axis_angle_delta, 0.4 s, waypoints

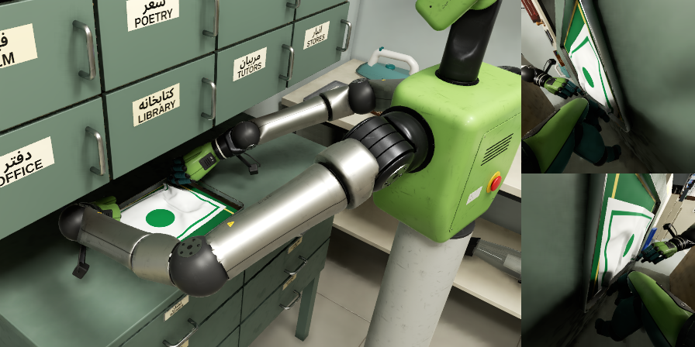R 633 227 894, 88 17 -44, -33 90 -30, 30, tips 15 15 124, 15 78 126, 6 44 74, -10 41 66, -22 39 59. L 587 508 895, 90 1 -43, 15 94 32, 29, tips 15 -16 125, 15 -78 125, 6 -43 74, -10 -41 66, -21 -39 59. Camera -371 928 1706, 58 -59 -55, -67 -73 8

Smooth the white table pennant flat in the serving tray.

right position: 0.2 0.0 -1.5; rotation: 0.78 -0.61 0.11 0.1; gripper: 3.0; thumb: 0.0 0.1 0.1; index: 0.0 0.1 0.0; middle: 0.0 0.0 0.0; ring: 0.0 0.0 0.0; little: 0.0 0.0 0.0
left position: -0.1 0.3 -1.4; thumb: 0.1 0.0 0.0; index: 0.0 -0.1 0.0; middle: 0.0 0.0 0.0; little: -0.1 0.0 0.0
